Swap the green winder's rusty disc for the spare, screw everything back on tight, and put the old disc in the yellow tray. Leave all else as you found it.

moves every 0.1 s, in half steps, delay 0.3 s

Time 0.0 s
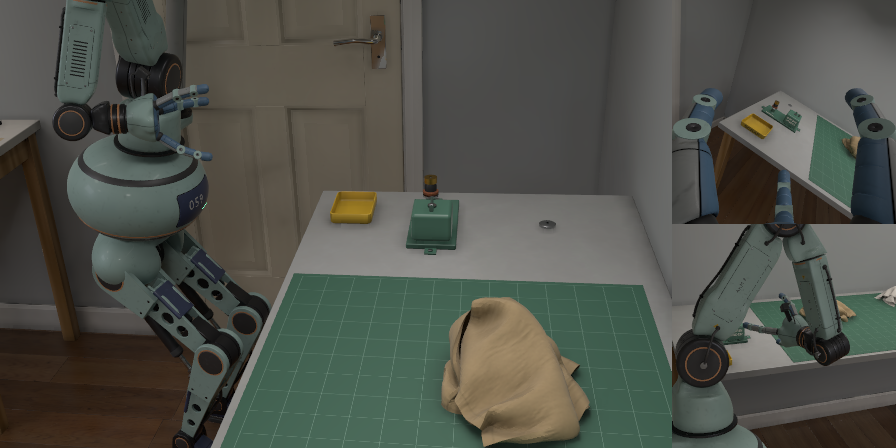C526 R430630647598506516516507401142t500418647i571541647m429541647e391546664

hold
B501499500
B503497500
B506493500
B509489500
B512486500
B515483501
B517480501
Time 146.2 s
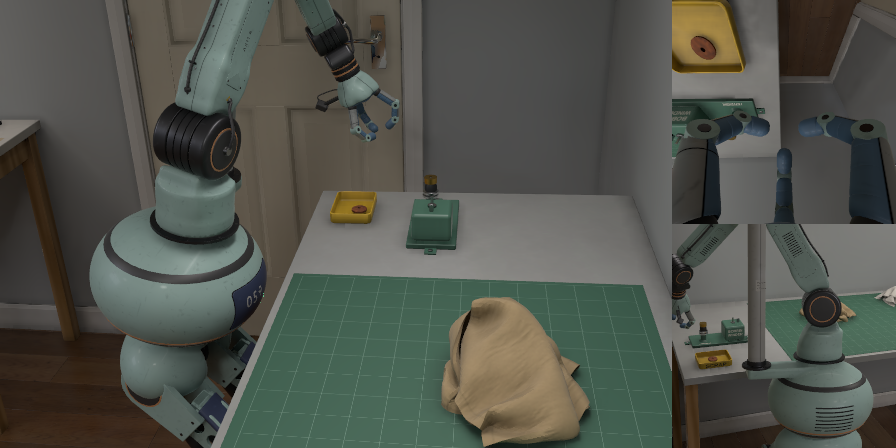C526 R520660691543590495558476578036t500474633i522513632m477514633e470546633

hold
hold
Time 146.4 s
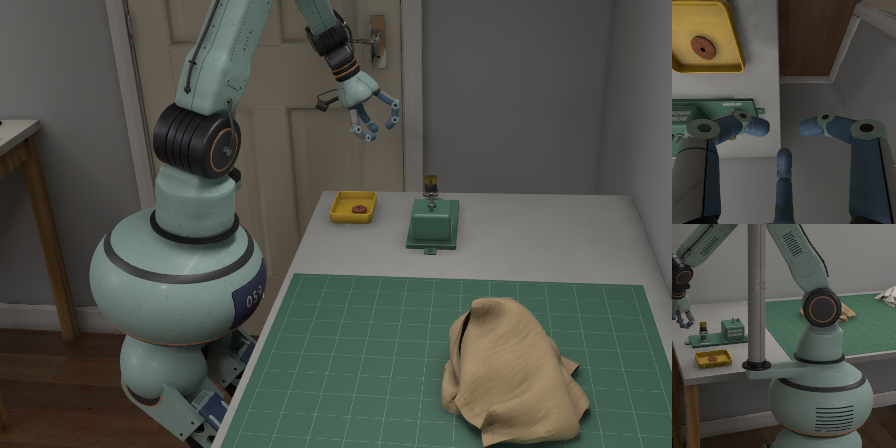C526 R520660691543590495558476578036t500474633i522513632m477514633e470546633

done
